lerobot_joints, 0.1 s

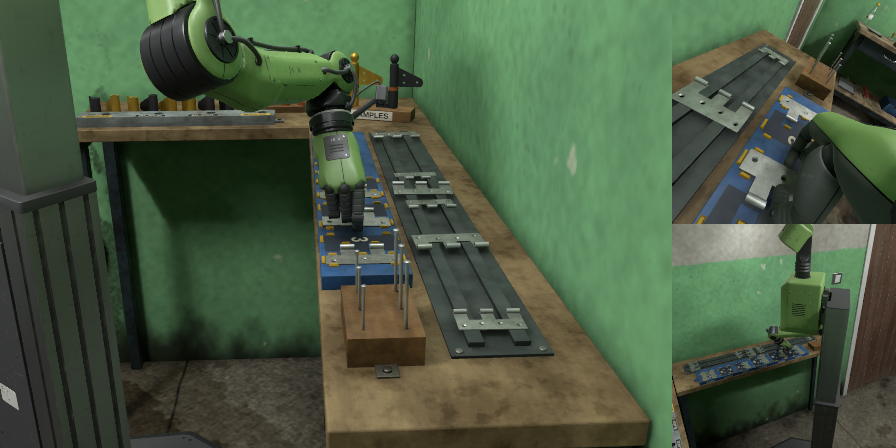R joints -25 24 107 -104 149, 206 -370 19, 17 -3 -99, -76 -64 -11, 13, tips 17 27 107, 18 65 108, 7 45 64, -10 43 57. Torso joints 892. Base. Camera -580 -928 406, 74 56 -37, 60 -80 0
{"j1.pos": -24.6, "j2.pos": 24.2, "j3.pos": 107.2, "j4.pos": -103.7, "j5.pos": 148.5, "grip.pos": 14, "thumb_x.pos": 17.5, "thumb_y.pos": 26.9, "thumb_z.pos": 107.1, "index_x.pos": 17.7, "index_y.pos": 65.0, "index_z.pos": 108.3, "middle_x.pos": 6.6, "middle_y.pos": 44.8, "middle_z.pos": 64.1, "ring_x.pos": -10.0, "ring_y.pos": 42.6, "ring_z.pos": 57.1, "t1.pos": 892.4, "forward.pos": 0.0, "left.pos": 0.0, "turn_left.pos": 0.0}

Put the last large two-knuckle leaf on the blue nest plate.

{"j1.pos": -24.6, "j2.pos": 24.2, "j3.pos": 107.3, "j4.pos": -103.7, "j5.pos": 148.5, "grip.pos": 20, "thumb_x.pos": 16.5, "thumb_y.pos": 21.8, "thumb_z.pos": 107.1, "index_x.pos": 16.7, "index_y.pos": 70.0, "index_z.pos": 108.3, "middle_x.pos": 6.6, "middle_y.pos": 44.8, "middle_z.pos": 64.0, "ring_x.pos": -10.0, "ring_y.pos": 42.6, "ring_z.pos": 57.2, "t1.pos": 892.4, "forward.pos": 0.1, "left.pos": 0.0, "turn_left.pos": 0.0}
